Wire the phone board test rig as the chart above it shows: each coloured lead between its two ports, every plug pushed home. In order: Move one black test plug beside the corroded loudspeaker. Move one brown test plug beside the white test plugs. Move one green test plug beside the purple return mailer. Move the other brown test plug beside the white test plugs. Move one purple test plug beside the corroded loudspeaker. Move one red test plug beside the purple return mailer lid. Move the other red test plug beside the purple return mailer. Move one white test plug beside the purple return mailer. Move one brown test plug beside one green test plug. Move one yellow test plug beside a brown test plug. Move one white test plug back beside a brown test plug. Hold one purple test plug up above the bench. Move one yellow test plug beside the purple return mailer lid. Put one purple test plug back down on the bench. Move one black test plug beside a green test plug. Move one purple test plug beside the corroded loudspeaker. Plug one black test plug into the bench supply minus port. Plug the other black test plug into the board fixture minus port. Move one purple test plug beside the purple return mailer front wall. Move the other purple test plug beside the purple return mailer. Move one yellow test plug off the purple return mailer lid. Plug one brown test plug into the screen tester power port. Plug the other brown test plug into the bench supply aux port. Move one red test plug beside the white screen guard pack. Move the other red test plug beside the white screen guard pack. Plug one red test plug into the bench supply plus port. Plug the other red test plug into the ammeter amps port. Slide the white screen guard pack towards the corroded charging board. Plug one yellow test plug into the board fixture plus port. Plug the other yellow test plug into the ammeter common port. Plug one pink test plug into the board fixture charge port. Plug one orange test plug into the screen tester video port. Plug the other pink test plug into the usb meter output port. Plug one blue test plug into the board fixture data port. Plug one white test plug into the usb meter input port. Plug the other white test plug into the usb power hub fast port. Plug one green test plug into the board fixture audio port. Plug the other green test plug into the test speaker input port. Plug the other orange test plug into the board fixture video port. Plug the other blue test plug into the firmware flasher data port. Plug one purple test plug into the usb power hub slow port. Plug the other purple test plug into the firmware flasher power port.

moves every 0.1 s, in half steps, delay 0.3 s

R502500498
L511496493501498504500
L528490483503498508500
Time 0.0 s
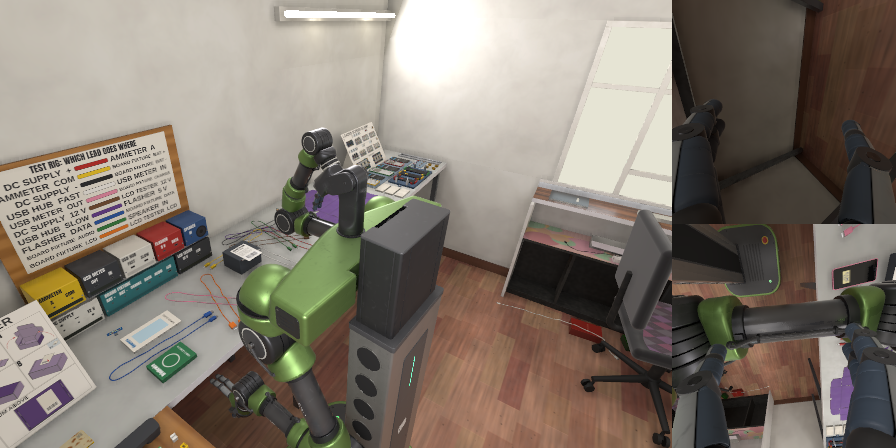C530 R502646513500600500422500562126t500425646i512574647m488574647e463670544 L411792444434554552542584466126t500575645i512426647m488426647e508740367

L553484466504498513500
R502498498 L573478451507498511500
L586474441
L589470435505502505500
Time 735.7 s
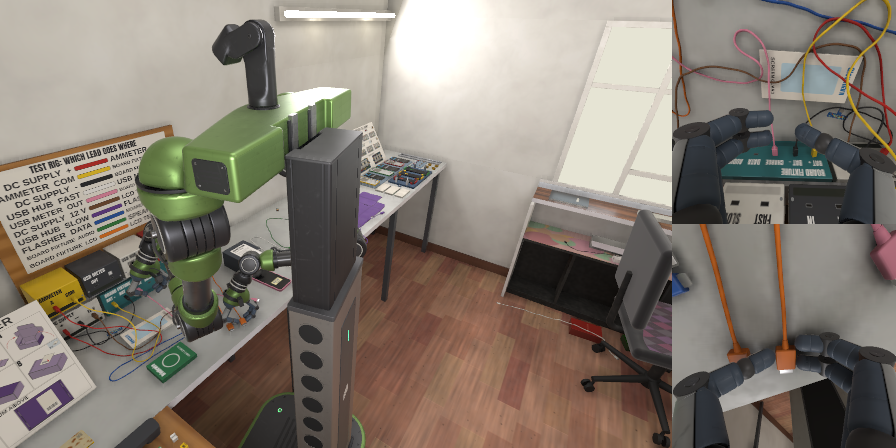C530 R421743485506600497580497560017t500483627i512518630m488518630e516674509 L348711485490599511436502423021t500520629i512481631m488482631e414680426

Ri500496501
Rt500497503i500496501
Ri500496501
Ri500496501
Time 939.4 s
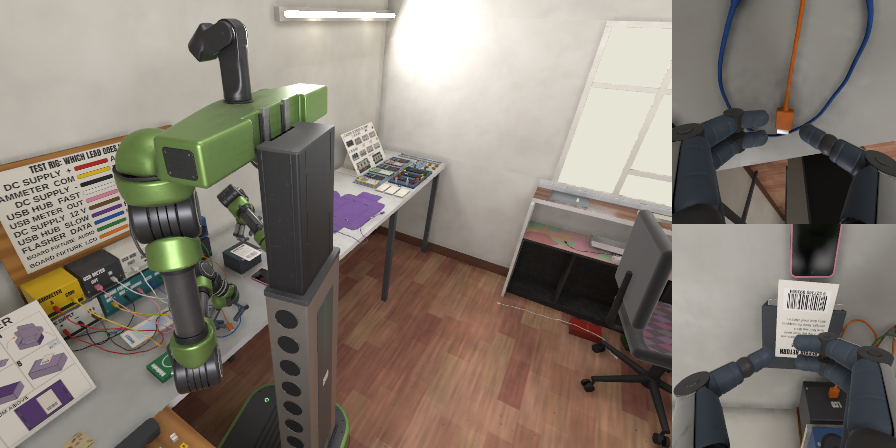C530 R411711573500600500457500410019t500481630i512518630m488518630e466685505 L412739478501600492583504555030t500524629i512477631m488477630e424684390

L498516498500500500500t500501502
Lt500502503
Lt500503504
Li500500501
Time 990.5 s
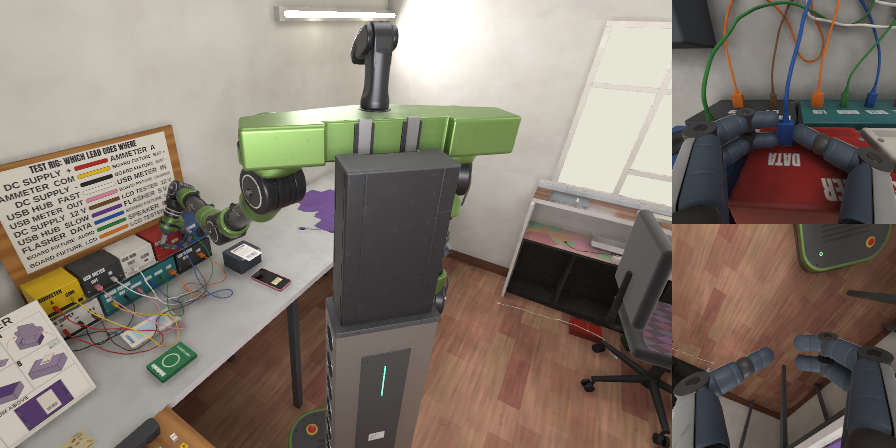C530 R599711537500600500401500488019t500481630i512518630m488518630e571685455 L348709550504600505435506424012t500516627i512487630m488488630e416652498

hold
hold
hold
hold
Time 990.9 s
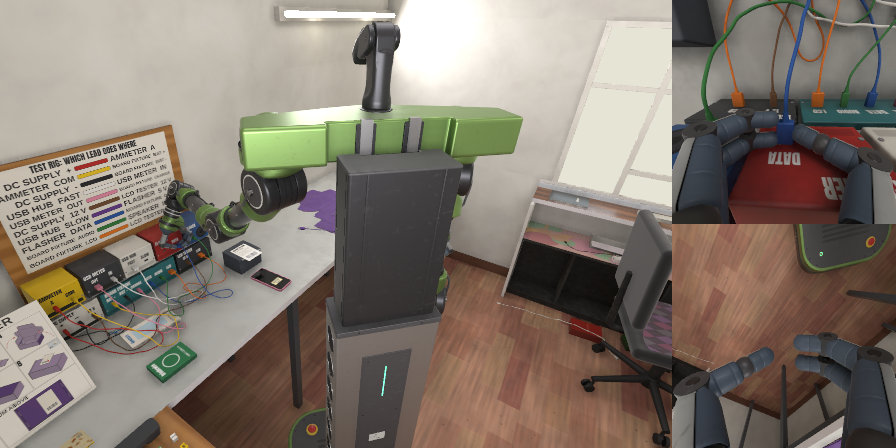C530 R600711537500600500401500488019t500481630i512518630m488518630e571685455 L347709550503600505435506424012t500516627i512487630m488488630e415651498

hold
hold
L485496510
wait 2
L489496505
L496498501
L498498500
hold
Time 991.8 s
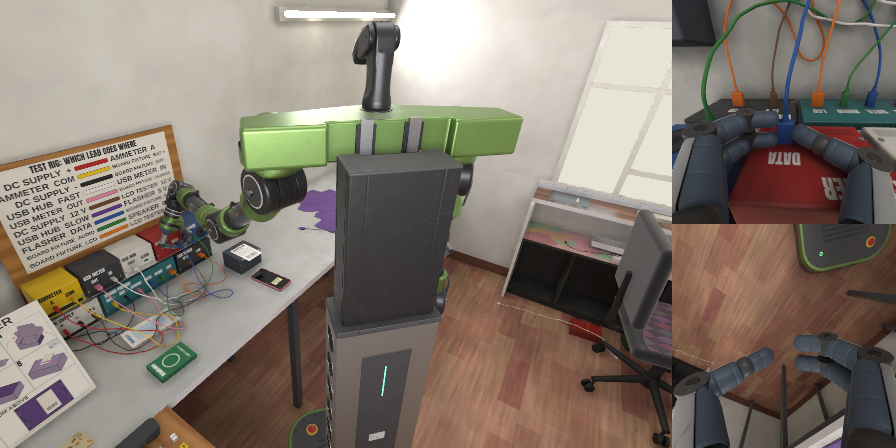C530 R600711537500600500401500488019t500481630i512518630m488518630e571685455 L347709550503600506435506424012t500516627i512487630m488488630e415651498

hold
hold
hold
hold
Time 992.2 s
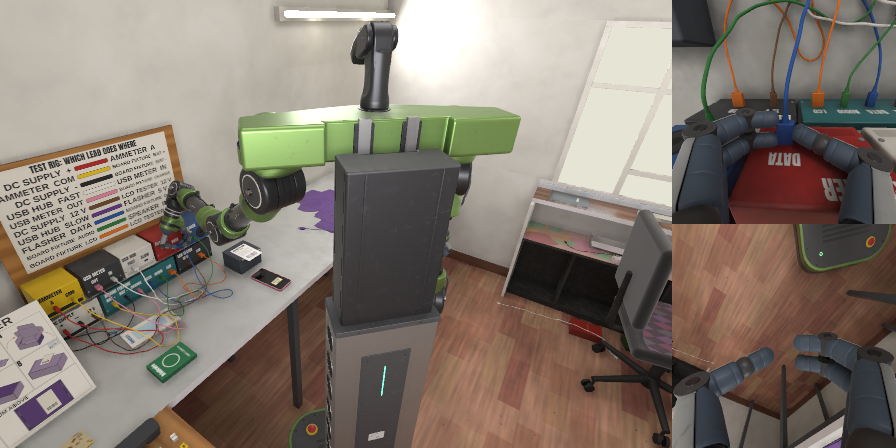C530 R599711537500600500401500488019t500481630i512518630m488518630e571685455 L348709550503600506435506424012t500516627i512487630m488488629e416652497

hold
Lt500496498i500504498m500503498
Lt500501500i500501500m500501500
Lt500502500i500499500m500499500
Lt500503500i500497500m500497500
Lt500503500i500496500m500496500
hold
Lt500503500m500496501
hold
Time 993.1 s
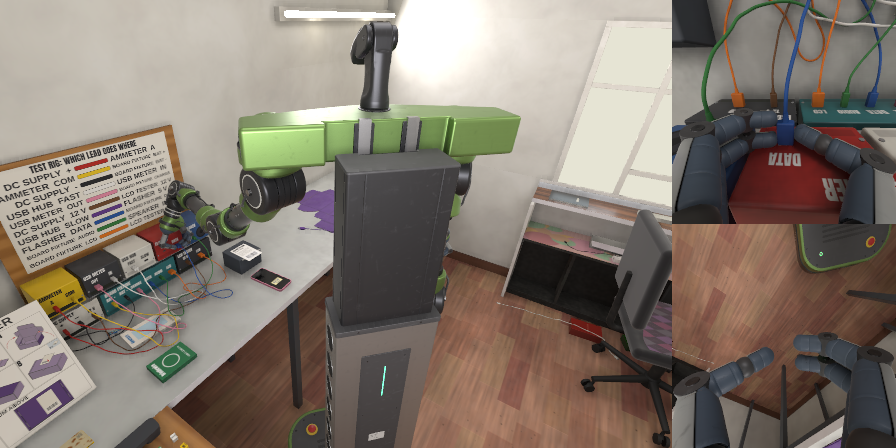C530 R599711537500600500401500488019t500481630i512518630m488518630e571685455 L348709550503600505435506424016t500518627i512485630m488487629e416652498

hold
Lm500497501
L498496500
hold
L502494498
L507488493
L518476486m500499500
L532460474
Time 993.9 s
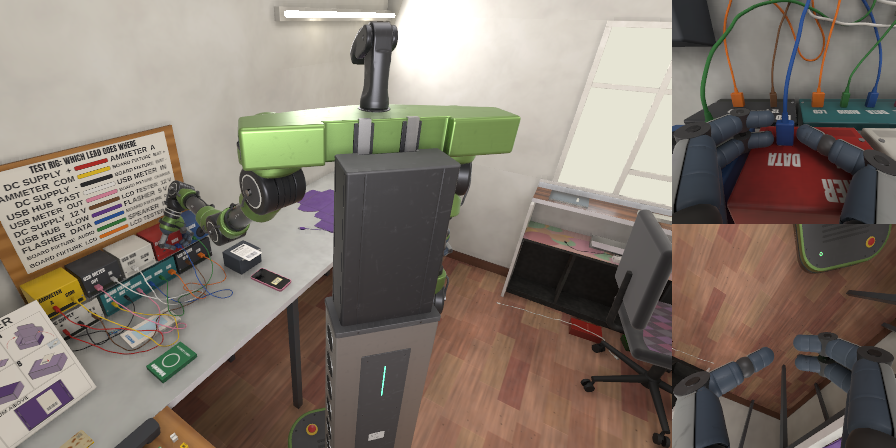C530 R599711537500600500401500488019t500481630i512518630m488518630e571685455 L348709550503600506435506424022t500521627i512482631m488483630e416652497

L555452463500502500500i500498500m500499500
L579450452t500499501m500498500
L604472445502506502500t500499502i500498500
L625504439501510504500t500500502
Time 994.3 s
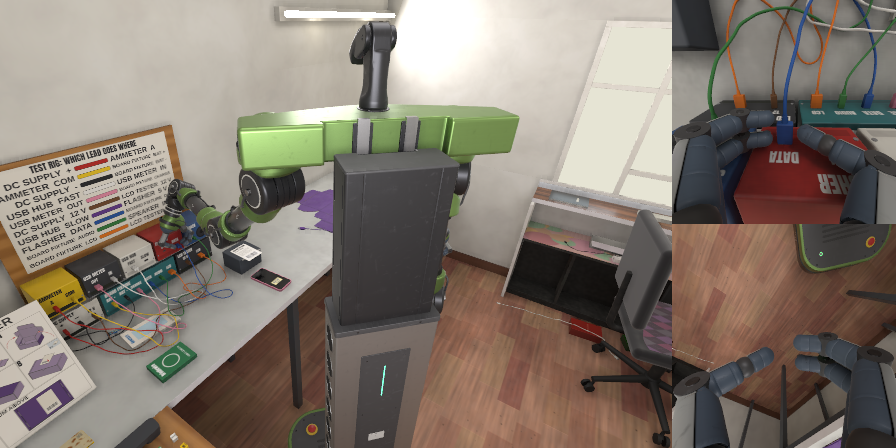C530 R599711537500600500401500488019t500481630i512518630m488518630e571685455 L349707549503600506435506424023t500522627i512482631m488482630e418655496

L639534437503514504500
L645550438503516504500
L647556438505516505500m500500501
L645558438505516507500
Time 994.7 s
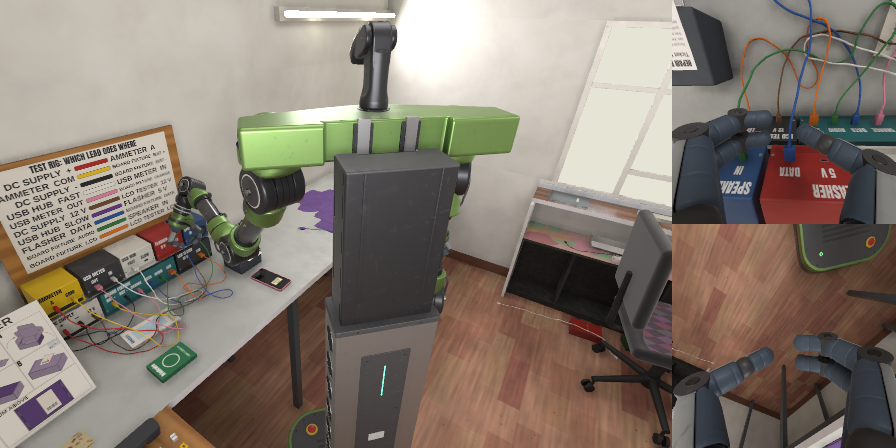C530 R599711537500600500401500488019t500481630i512518630m488518630e571685455 L364701541502600507433506426024t500521629i512480631m488480630e429668487

L645558438505516507500
L645558438503516506500
L639556441503516504500
L630552444505514505500
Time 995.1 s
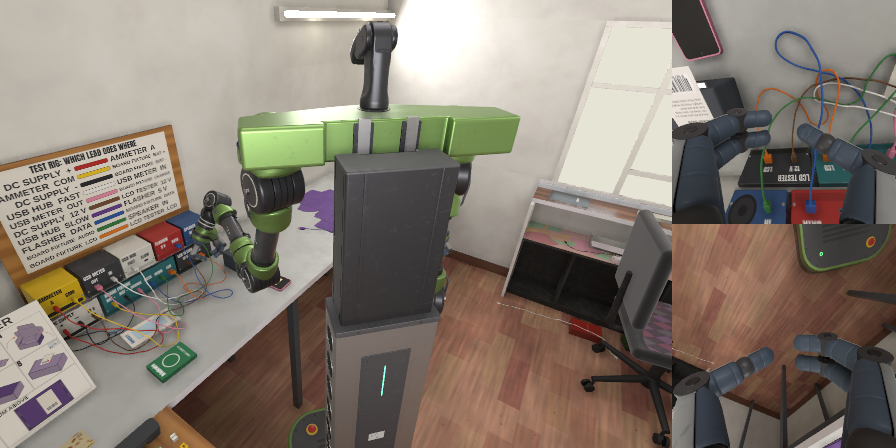C530 R599711537500600500401500488019t500481630i512518630m488518630e571685455 L387710531499600510427505432025t500521629i512480631m488480631e447681471

L611544452506512503500
L588534461504510502500
L558524473
hold
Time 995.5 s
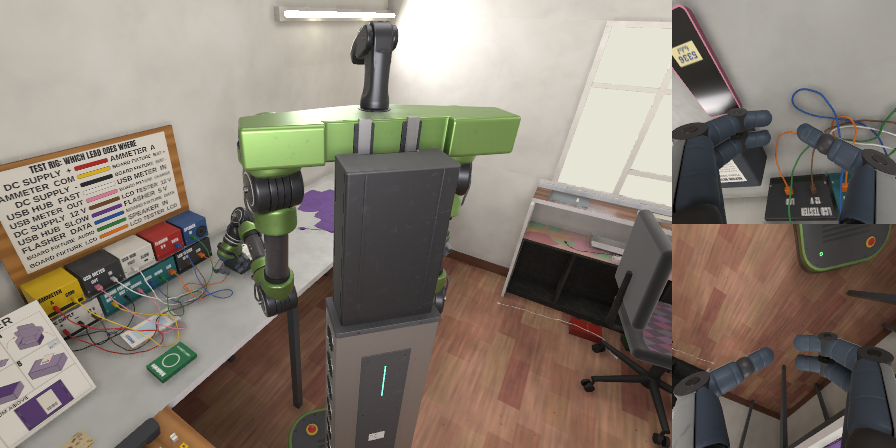C530 R599711537500600500401500488019t500481630i512518630m488518630e571685455 L407718523496599512421504438025t500521629i512480631m488480631e462686451

L513506494
hold
hold
hold
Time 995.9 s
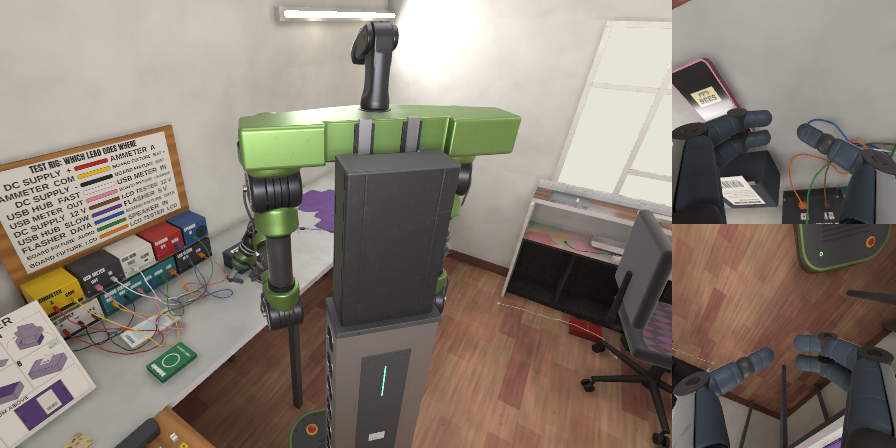C530 R599711537500600500401500488019t500481630i512518630m488518630e571685455 L421724517494599514418503443025t500521629i512480631m488480631e467686440

R500496498 L500496498
R500488498e500488500 L500486498e500488498
R500474498e500474500 L500474498e500474498
R500458498e500458500 L500458498e500458498
R500444498e500450502 L500444498e500450500
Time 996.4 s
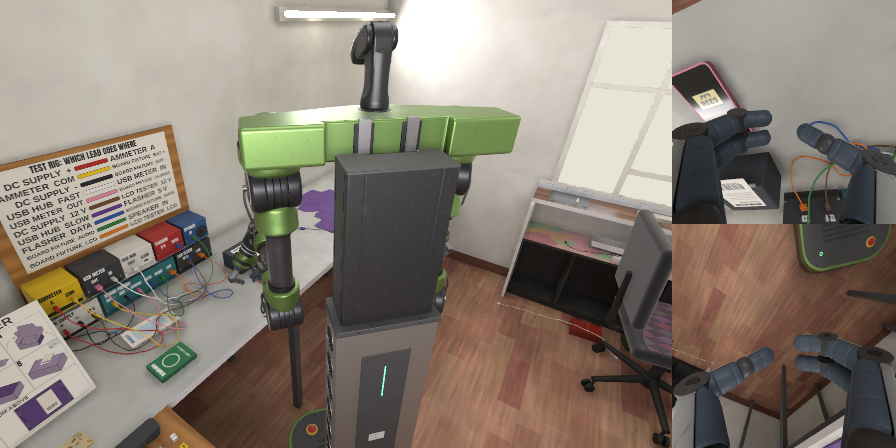C530 R599711537500600500401500488019t500481630i512518630m488518630e571685455 L422724517495599514418504443025t500521629i512480631m488480631e467686440

R501432496e501446504 L500432498e500446502
R500432498e499446504 L500432498e500444502
R500438498e500444502 L500438498e500444500
R500444498e500444500 L500442498e500444498
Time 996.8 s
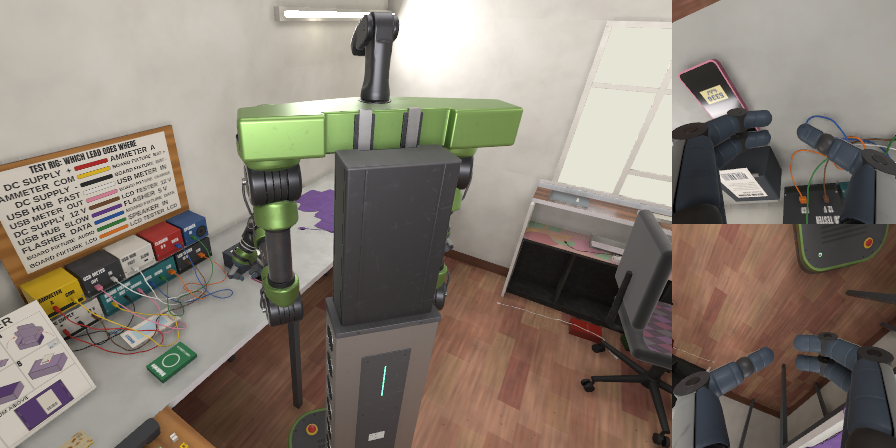C530 R599705537500600500401500488019t500481630i512518630m488518630e571679455 L422719517495599514418504443025t500521629i512480631m488480631e467681440

R500444498e500444500 L500444498e500444498
R500444498e500444500 L500444498e500444498
R500444498e500444500 L500444498e500444498
R500444498e500444500 L500444498e500444498
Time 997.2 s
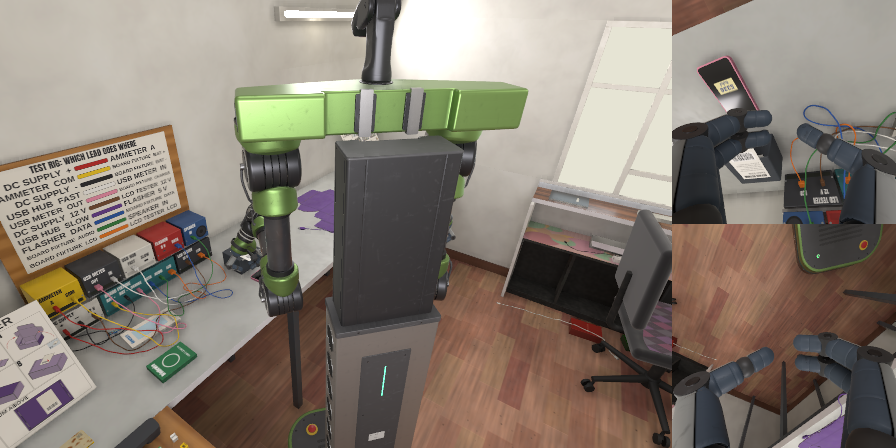C530 R599695537500600500401500488019t500481630i512518630m488518630e571670456 L422708517495599514418504443025t500521629i512480631m488480631e467671440

R501442496e500444500 L500442498e500444500
R501444496e500444498 L500444498e500444498
R501444496e500444500 L500444498e500444498
R500446498e500444500 L500446498e500444498
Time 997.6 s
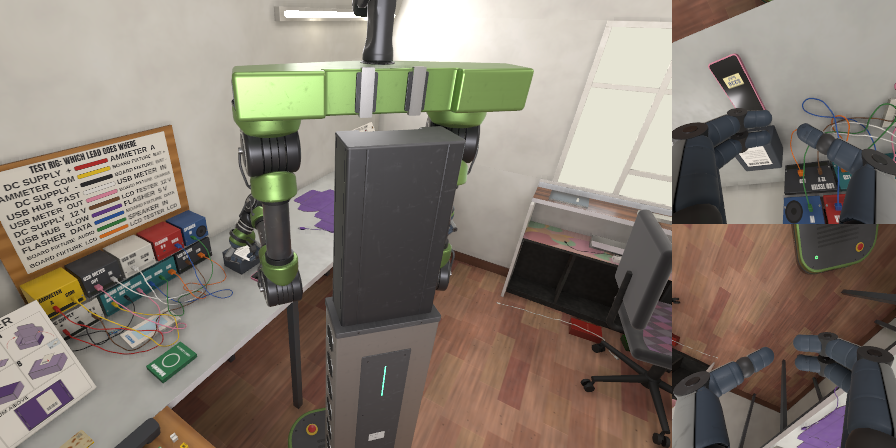C530 R599686537500600500401500488019t500481630i512518630m488518630e571661456 L422699517495599514418504443025t500521629i512480631m488480631e467662440

R500446498e500444500 L500446498e500444498
R500454498e499444496 L500452498e501444496
R500464498e499452496 L500464498e501452496
hold
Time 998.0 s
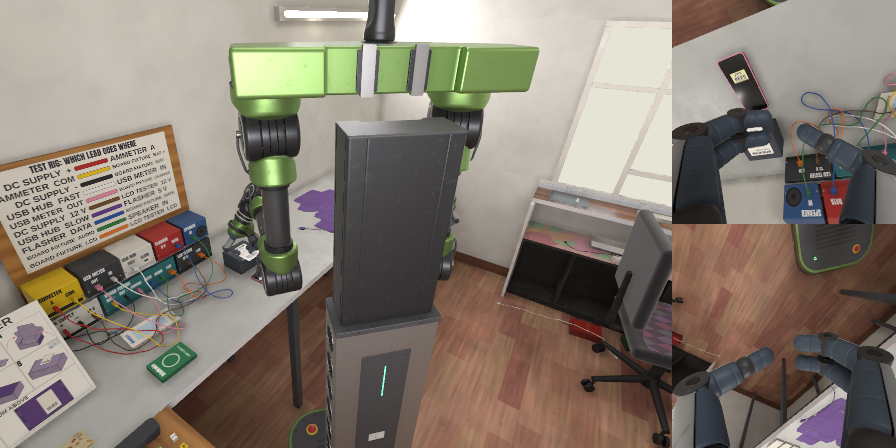C530 R599678537500600500401500488019t500481630i512518630m488518630e571652455 L422691517495599514418504443025t500521629i512480631m488480631e467653440

hold
hold
L500496498
hold
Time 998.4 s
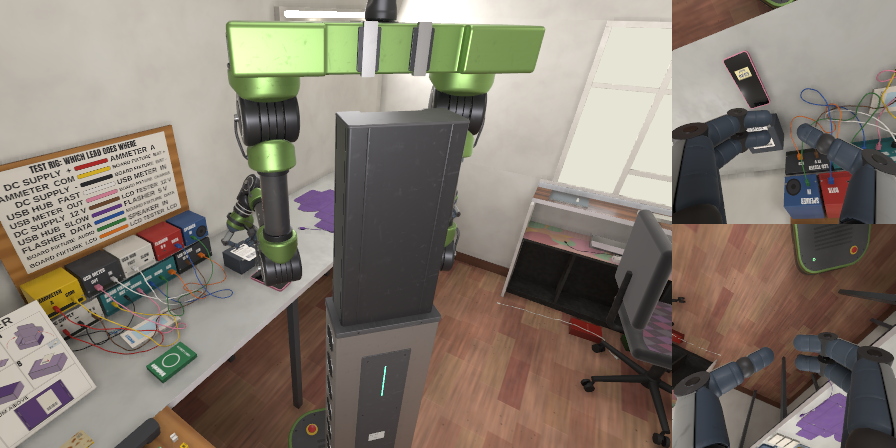C530 R599670537500600500401500488019t500481630i512518630m488518630e571644455 L422684517495599514418504443025t500521629i512480631m488480631e467645440

hold
B502498501
B508490504
B517480509
B526469513
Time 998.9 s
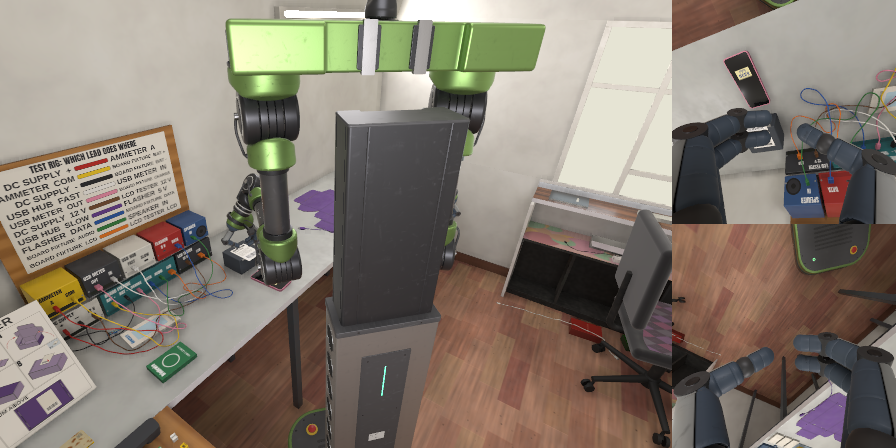C530 R599670537500600500401500488019t500481630i512518630m488518630e571644455 L422684517495599514418504443025t500521629i512480631m488480631e467645440

B534461516
B539455519
B541453521
B541452521
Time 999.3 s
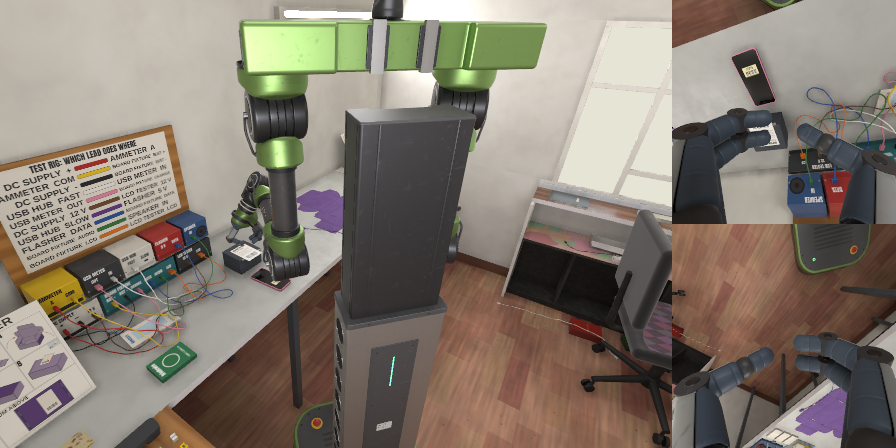C530 R603669548500600501401500485019t500481630i512518630m488518630e576644464 L426683523495599514420504440025t500521629i512480631m488480631e473645446

B540455519
B535460517
B529467515
B521475511
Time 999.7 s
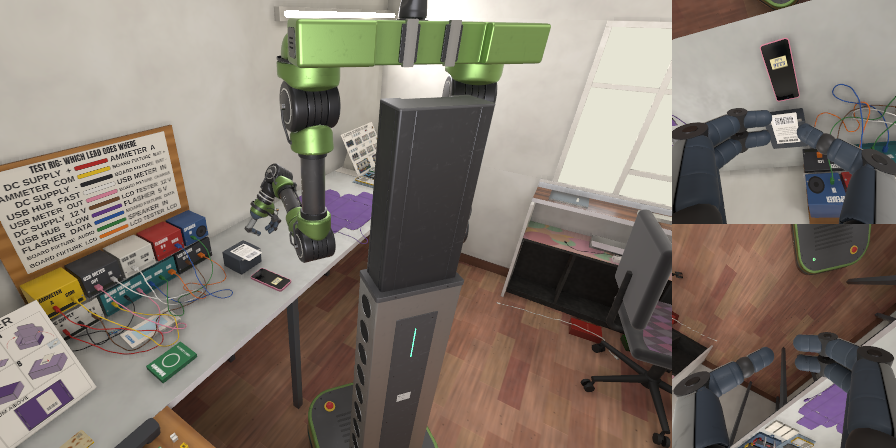C530 R613670576500600500402500479019t500481630i512518630m488518630e590644488 L437683540494599513423504436025t500521629i512480631m488480631e487645464

B512486506
B506495502
B508497502
B517495504
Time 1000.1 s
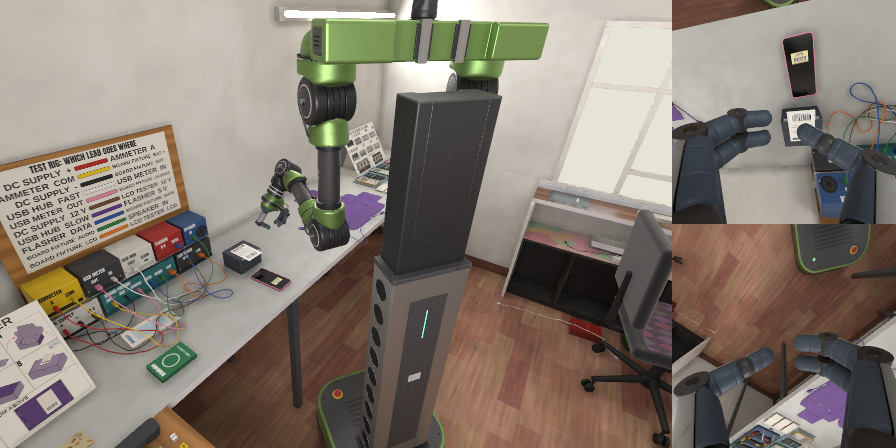C530 R617671593500600499403499476019t500481630i512518630m488518630e598644506 L443684551493599513426503433025t500521629i512480631m488480631e498645478

B527492507
B537489509
B545486511
B551484513
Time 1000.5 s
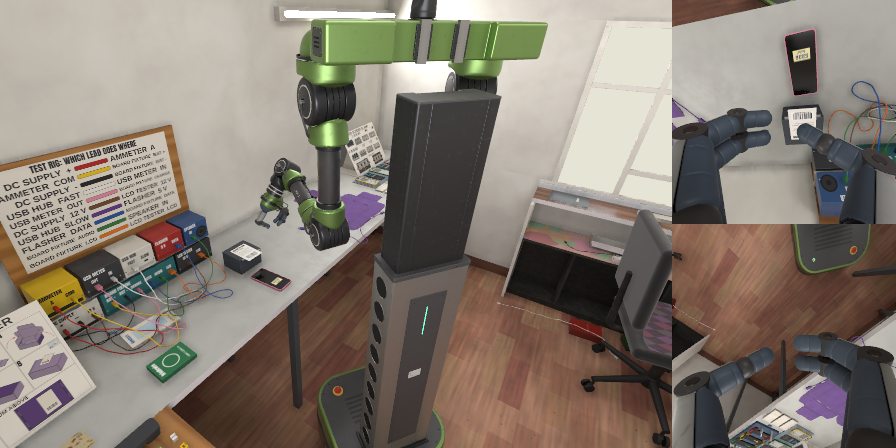C530 R615669596500600501403500475019t500481630i512518630m488518630e599644511 L442683552493599514427504432025t500521629i512480631m488480631e498645483

L502500502500500500500 B555483514
B558482515
B559482515
B558483515
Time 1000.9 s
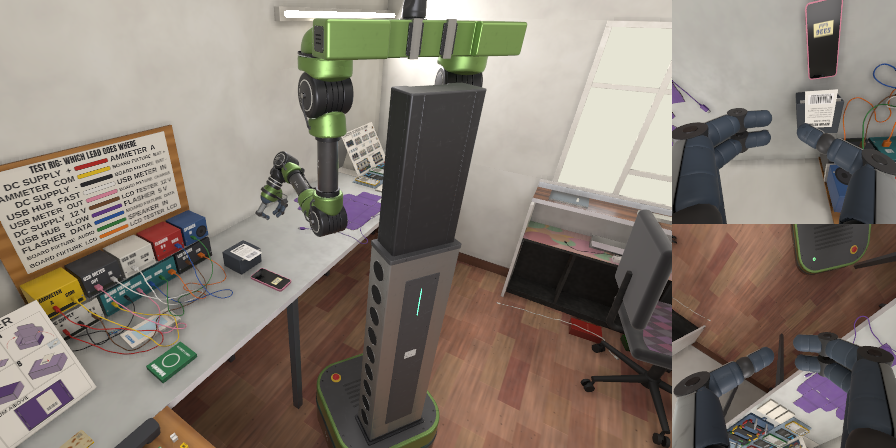C530 R610670621500600500404500471019t500481630i512518630m488518630e597644532 L439683571493599513429504430025t500521629i512480631m488480631e497645500

B556484514
B552485513
B547486512
B539488510
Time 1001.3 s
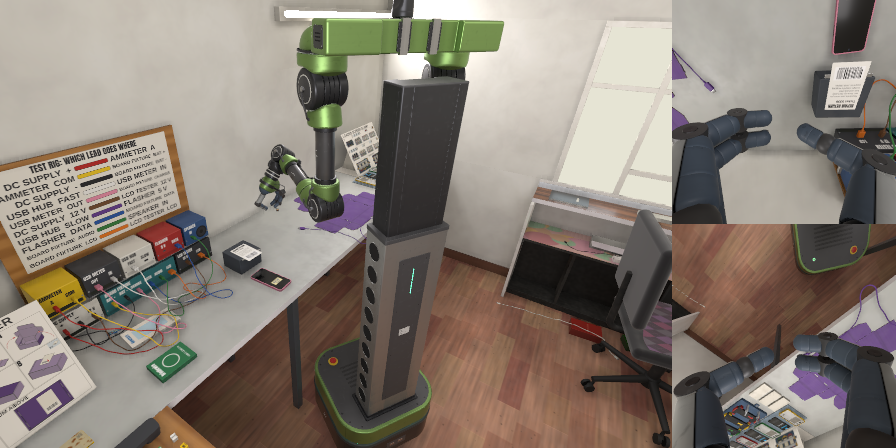C530 R602670649500600500406500467019t500481630i512518630m488518630e593644559 L433683591492599513432504427025t500521629i512480631m488480631e495645523

L501498492 B530490508
B520493505
B511497503
hold
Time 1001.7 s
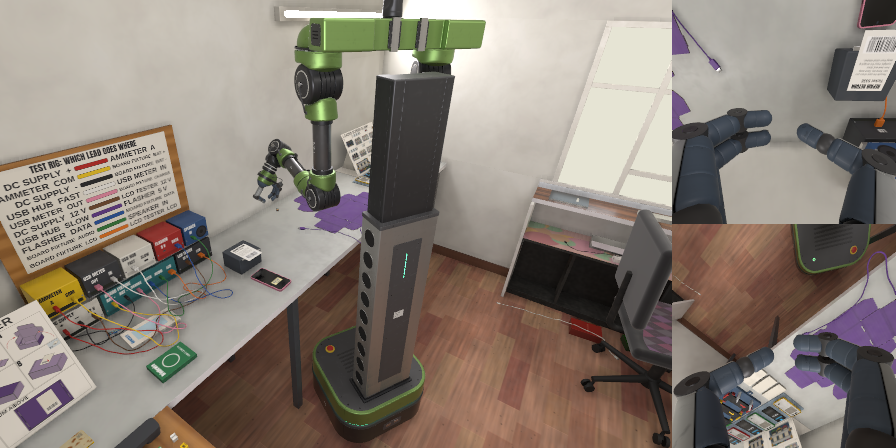C530 R595670671500600499407500464019t500481630i512518630m488518630e589644581 L428684608492599512435504424025t500521629i512480631m488480631e492645541

hold
hold
hold
hold
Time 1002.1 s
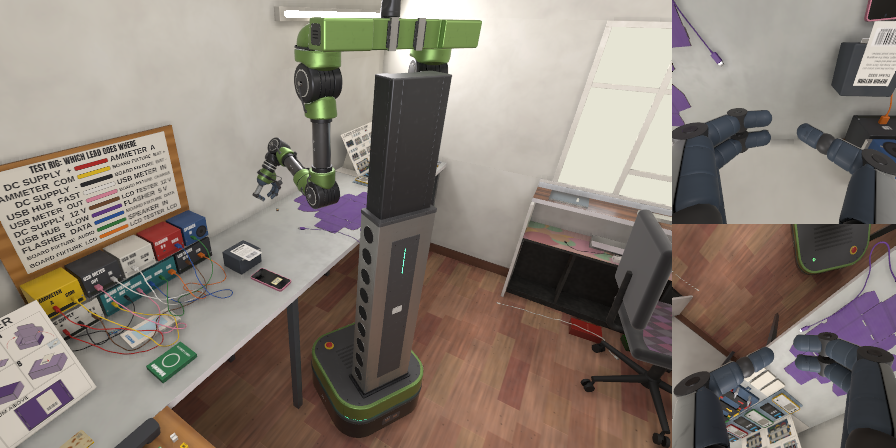C530 R594670675500600500407500463019t500481630i512518630m488518630e587644587 L427683610492599512435504424025t500521629i512480631m488480631e491645546

hold
hold
hold
hold
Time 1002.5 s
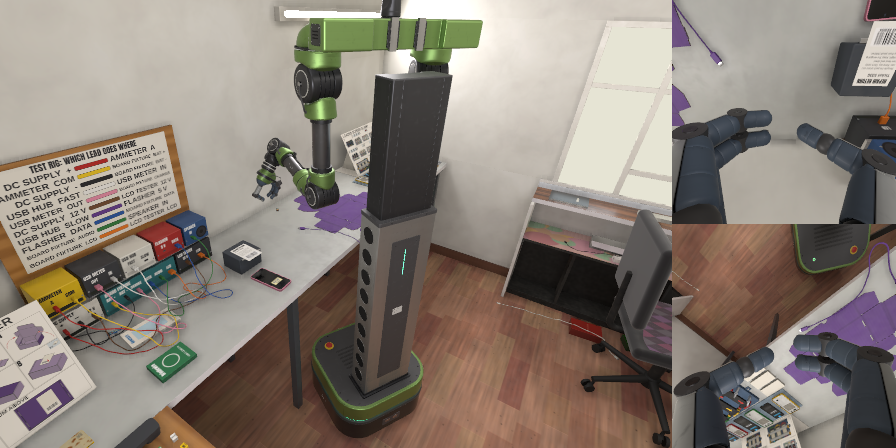C530 R594670674500600500407500463019t500481630i512518630m488518630e587644587 L427684610492599512435504424025t500521629i512480631m488480631e491645547

L509512507500490500500t500501500i500499500m500499500
L519528523500482500500
R500500500 L535550543500476498500
L547568556501474496500i500499500
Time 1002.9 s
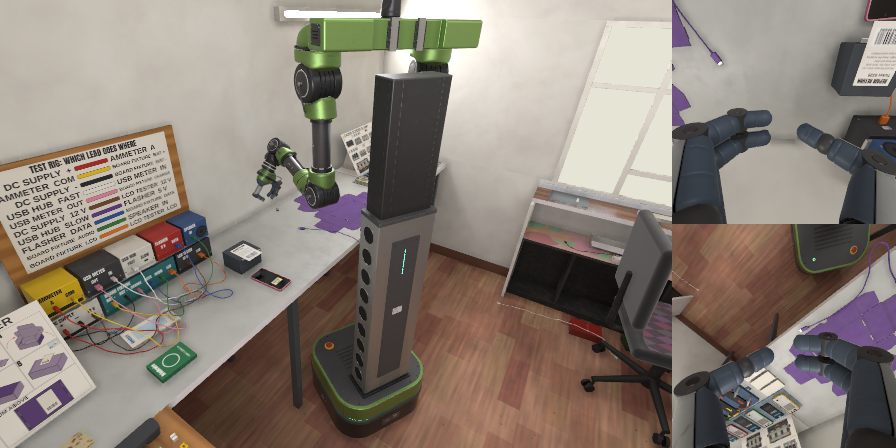C530 R594670674500600500407500463019t500481630i512518630m488518630e587644587 L427684610492599512435504424025t500521629i512480631m488480631e491645547

L556586570501474494500
L562598579503474492500
L565604587503472492500
L569606588503470490500
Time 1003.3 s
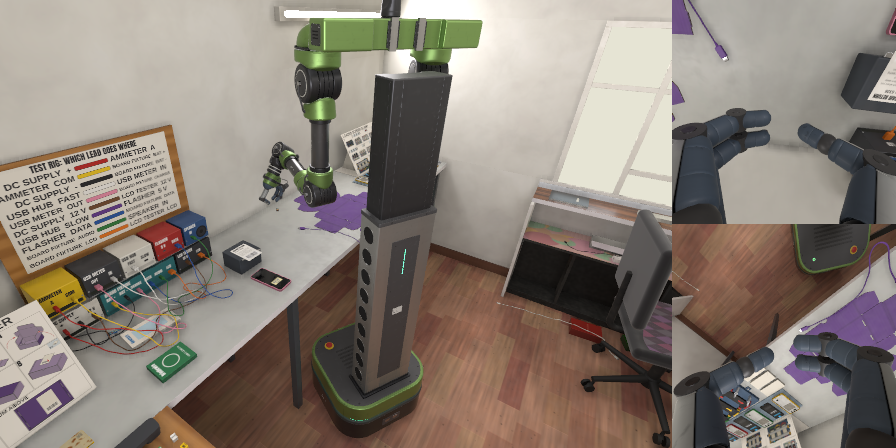C530 R594670674500600500407500463019t500481630i512518630m488518630e587644588 L433692617491599511446504416027t500522629i512479631m488479631e489645550

L574604584499466490500
L575602578495464489500
L570594569493464489500
L563584559493468491500
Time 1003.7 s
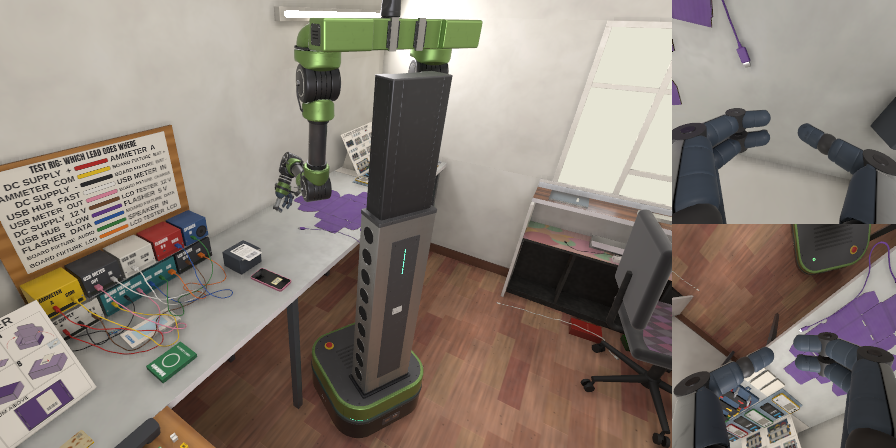C530 R594670674500600500407500463019t500481630i512518630m488518630e587644587 L443709631493599511460507409027t500522629i512479631m488479631e485645559

L549570545495474493500
L534556531497482496500
L518536516
L507518507
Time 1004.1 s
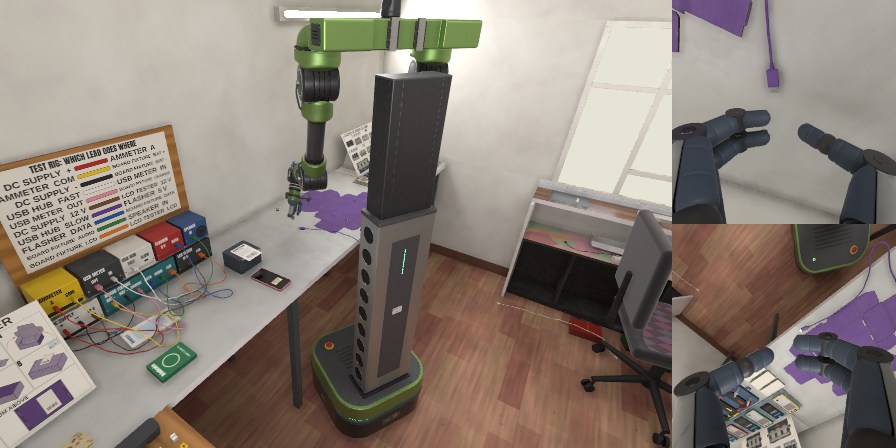C530 R594670674500600500407500463019t500481630i512518630m488518630e587644587 L454725643496600506479505402027t500522629i512479631m488479631e481642575

hold
hold
hold
hold
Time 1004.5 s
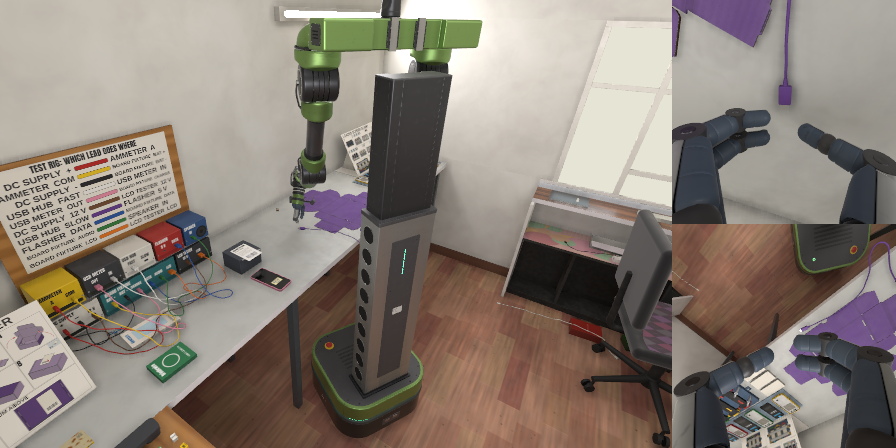C530 R594670674500600500407500463019t500481630i512518630m488518630e587644587 L457731646498600504485504401027t500522629i512479631m488479631e480639584

hold
hold
hold
L498500498
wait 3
L512512498500496500500
L525528497500492500500
L535544496500490500500
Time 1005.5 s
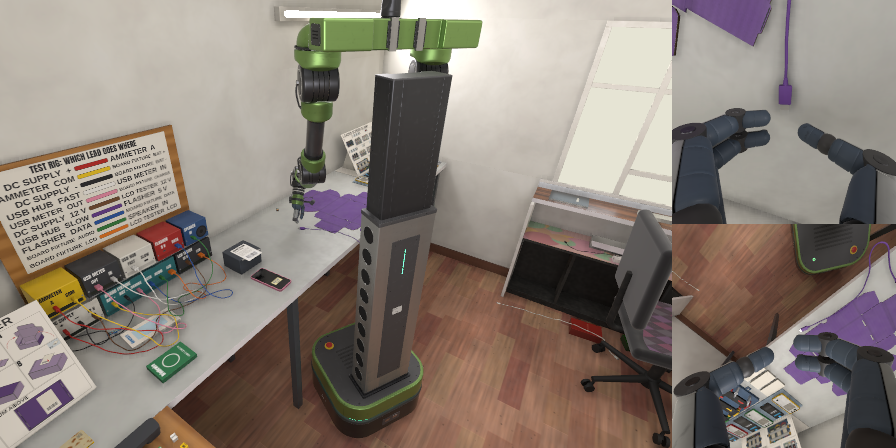C530 R594670674500600500407500463019t500481630i512518630m488518630e587644587 L457731646498600504485504401027t500522629i512479631m488479631e480639584

L535550496500490500500
L527550495
L514544498
L506536497
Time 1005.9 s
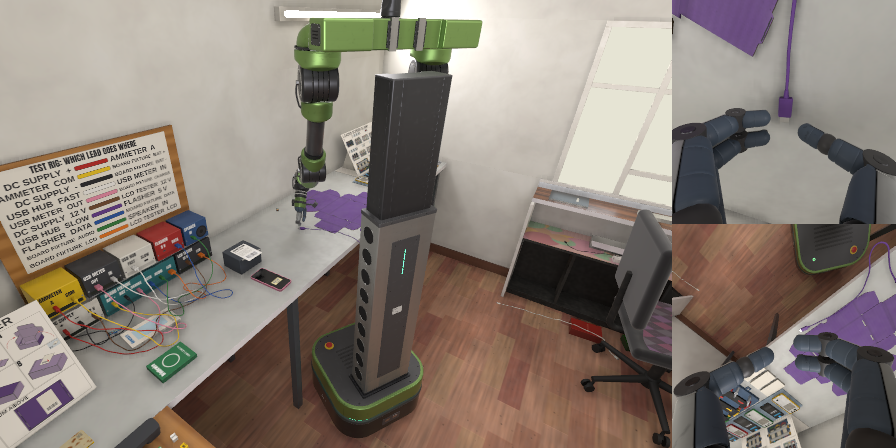C530 R594670674500600500407500463019t500481630i512518630m488518630e587644587 L461736646497600504489504401027t500522629i512479631m488479631e480638586

L500528498
L500518498
L500514498502498500500
Lt500502503
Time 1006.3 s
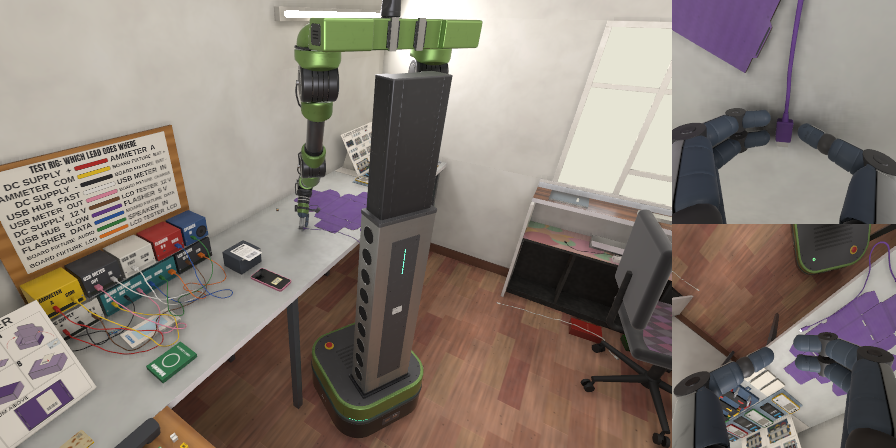C530 R594670674500600500407500463019t500481630i512518630m488518630e587644587 L463743645497600504491504401026t500522629i512479631m488479631e480636592

hold
Lt500502504
hold
Lt500498503i500505500m500505500
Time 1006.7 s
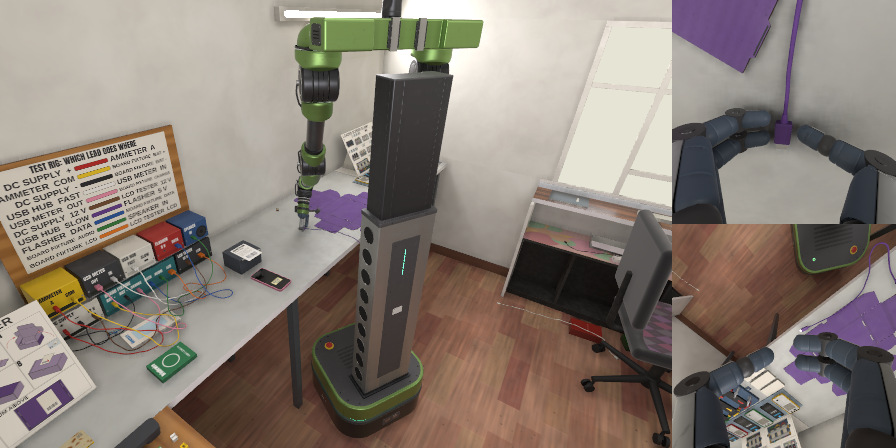C530 R594670674500600500407500463019t500481630i512518630m488518630e587644587 L463743645497600504491503400026t500521627i512479630m488479631e479634594

hold
Lm500505499
Lt500498502i500505500m500505499
Lm500505500
Lt500498502i500504500m500505500
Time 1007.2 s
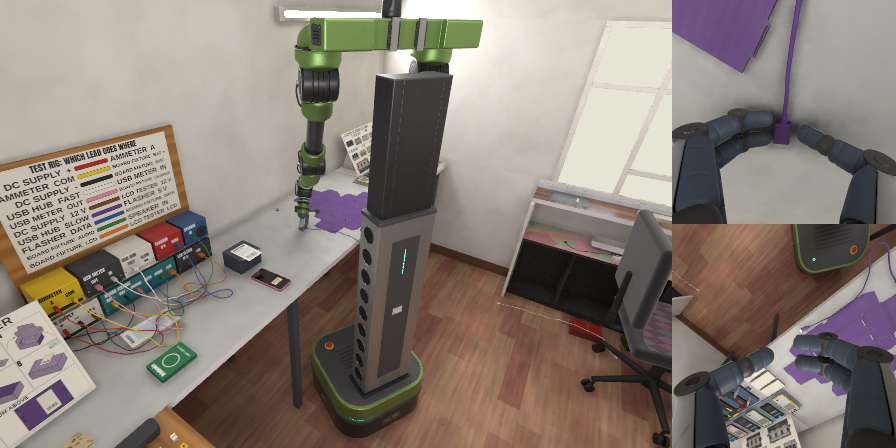C530 R594670674500600500407500463019t500481630i512518630m488518630e587644587 L463743645497600503491503400022t500520627i512482630m488482631e479634594

Li500504501m500505501
Lt500503503i500504501m500499500
Li500504501m500499500
Lt500501502i500501500m500501499
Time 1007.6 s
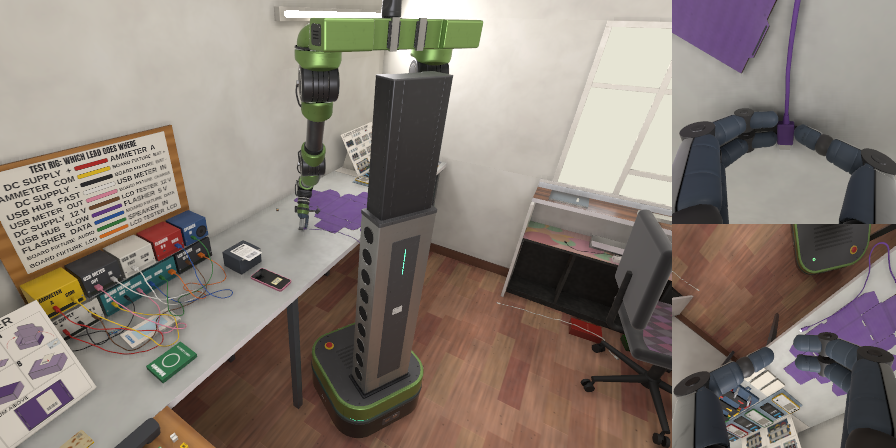C530 R594670674500600500407500463019t500481630i512518630m488518630e587644587 L463743645497600503491503400015t500518627i512486630m488487631e479634594

Lt500497500i500502498m500505498
Lt500494498i500504497m500507497
Lt500494498
Lt500495500
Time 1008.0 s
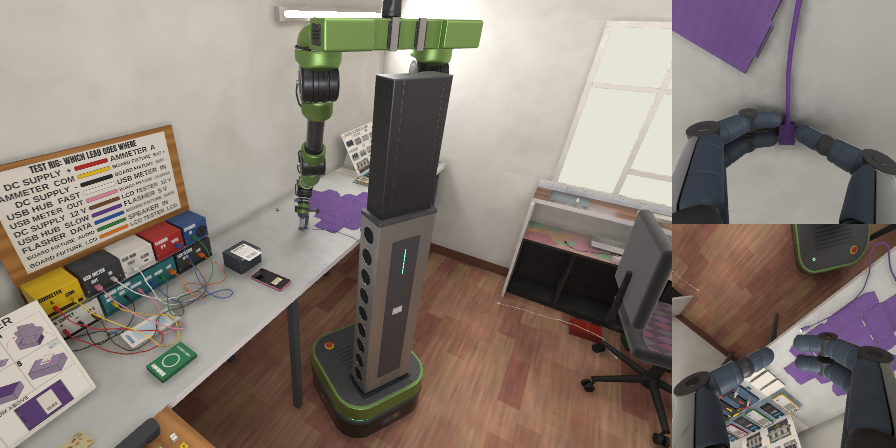C530 R594670674500600500407500463019t500481630i512518630m488518630e587644588 L463743646497600504491504400014t500519627i512489630m488487631e479634594

hold
hold
R494516503500508500500t500498500i500502500m500502500 L500502498t500496500
R485536510500516500500 L500494498
